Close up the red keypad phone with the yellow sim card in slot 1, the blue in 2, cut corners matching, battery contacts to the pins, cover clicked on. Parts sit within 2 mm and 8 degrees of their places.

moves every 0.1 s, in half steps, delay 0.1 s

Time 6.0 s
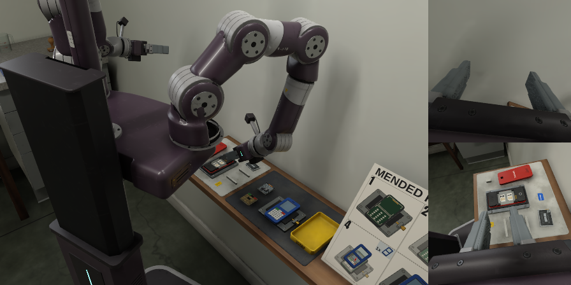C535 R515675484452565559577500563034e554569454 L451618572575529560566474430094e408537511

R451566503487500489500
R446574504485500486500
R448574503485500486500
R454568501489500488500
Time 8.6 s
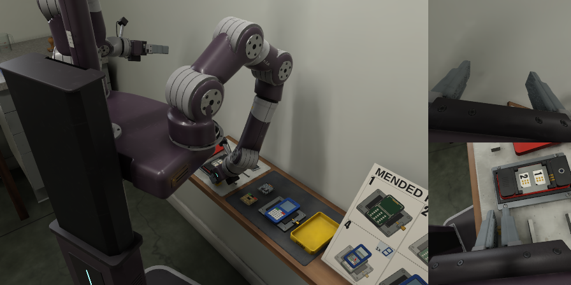C535 R500703485460578548577501563012e540592472 L451618572575529560566474430094e408537511

R502504496
R505504494
R506504491
R507504490
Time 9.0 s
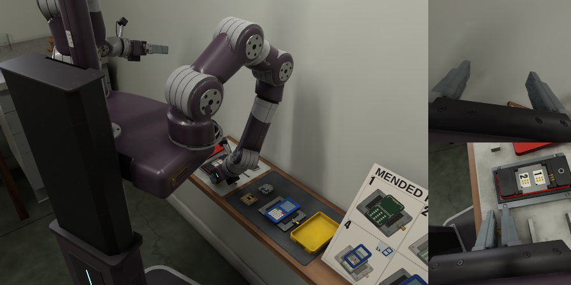C535 R500703485459577549577501563012e540592471 L450618572575529560566474430094e408537511

R509504489
R509504489
R509504489
R509504489
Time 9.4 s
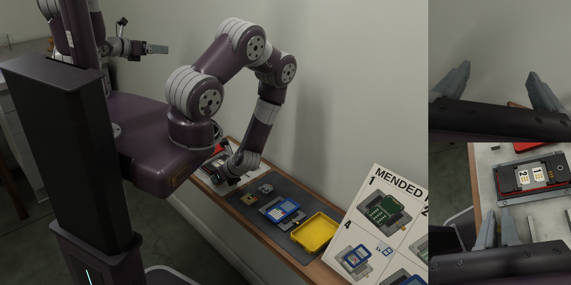C535 R501703484459577549577501563012e542593469 L451618572575529560566474430094e408537511

R507504490
R507504490
R507504493
R507504493
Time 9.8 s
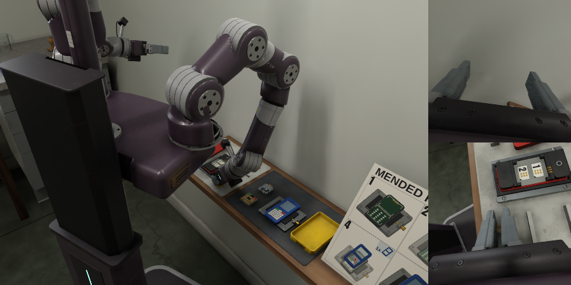C535 R502703483459577549577501563012e544592467 L451618572575529560566474430094e408537511

R507504493
R507504490
R507506490
R507506490
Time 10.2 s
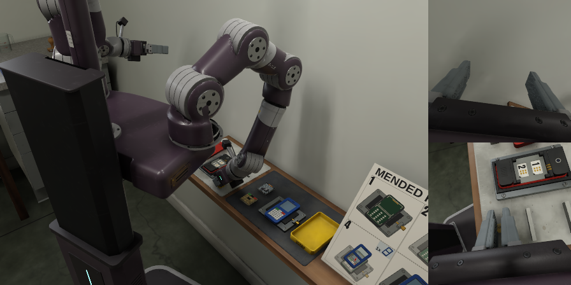C535 R503703482459577549577501563012e545592466 L451618572575529560566474430094e408537511

R507506493
R509506491
R509506489
R511506487
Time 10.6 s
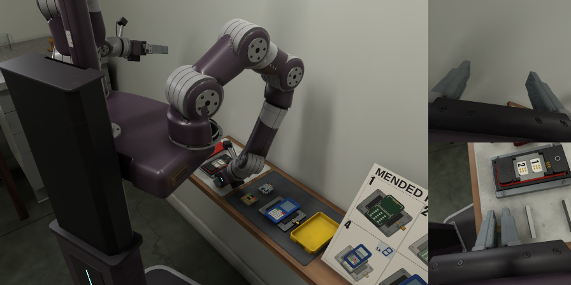C535 R504703481459577549577500563012e546593464 L450618572575529560566474430094e408537511

R511506487
R511506487
R512506486
R513506488
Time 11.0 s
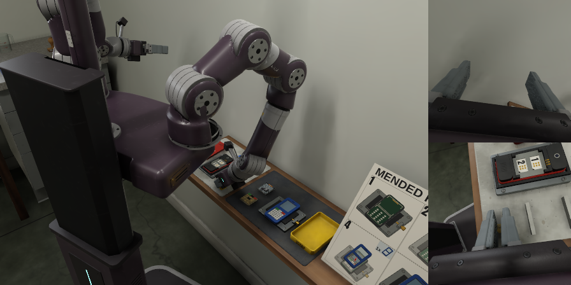C535 R505703480459577550577501563012e547593462 L450618572575529560566474430094e408537511

R510506490
R510506490
R512506489
hold
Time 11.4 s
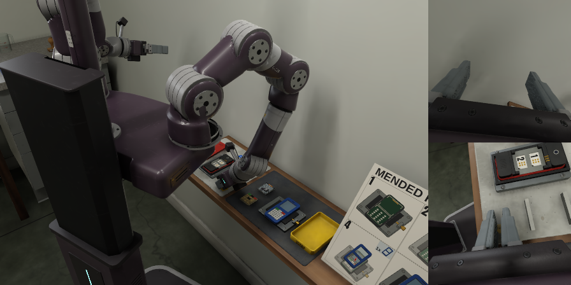C535 R505703479459577550577501563012e549593460 L450618572575529560566474430094e408537511

hold
hold
hold
R507506493
R509506491
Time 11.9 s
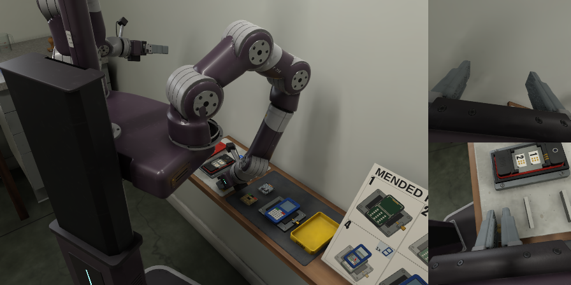C535 R506703478459577550577501563012e549592460 L450618572575529560566474430094e408537511

R510506490
R512506489
R512506489
R510506490
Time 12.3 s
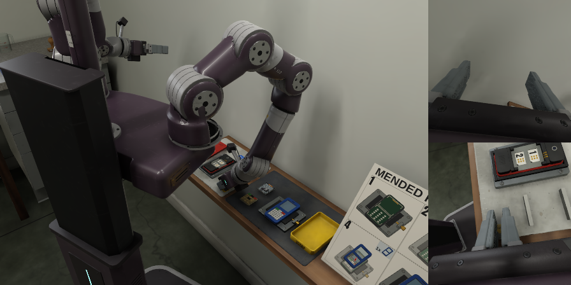C535 R507703477459577550577500563012e550592458 L450618572575529560566474430094e408537511

R511506487
R511506487
R512506489
R510506490
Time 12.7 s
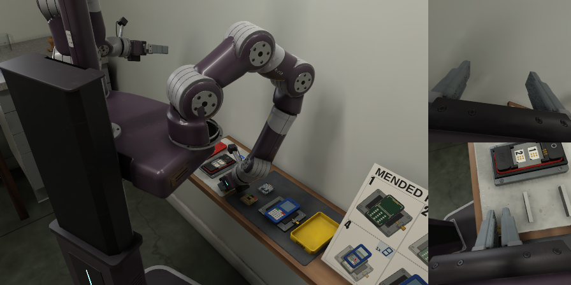C535 R507702476459577549577501563012e551592456 L450618572575529560566474430094e408537511

R510506490
R510506490
R510506490
R510506490
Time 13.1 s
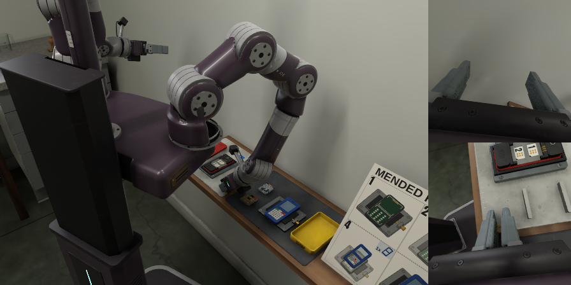C535 R508702475459576550577501563012e552592454 L451618572575529560566474430094e408537511

R510506490
R510506490
hold
hold
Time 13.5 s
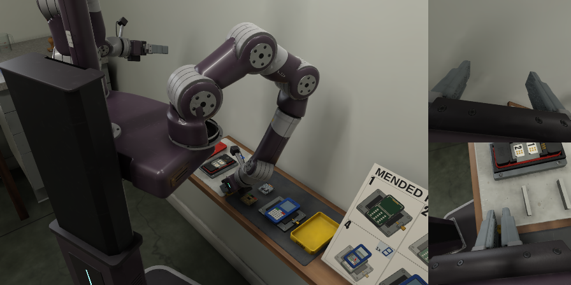C535 R509702474459576550577500563012e553592453 L450618572575529560566474430094e408537511

R508506494
hold
hold
hold
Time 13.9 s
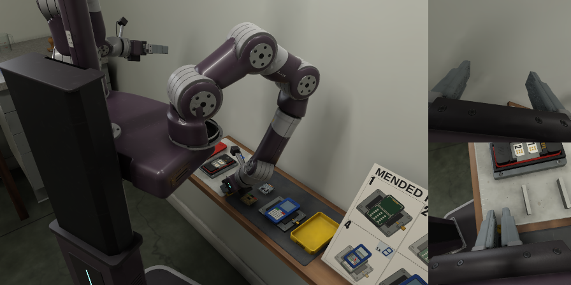C535 R509702474459576550577501563012e553592453 L450618572575529560566474430094e408537511

hold
R507506495
hold
hold
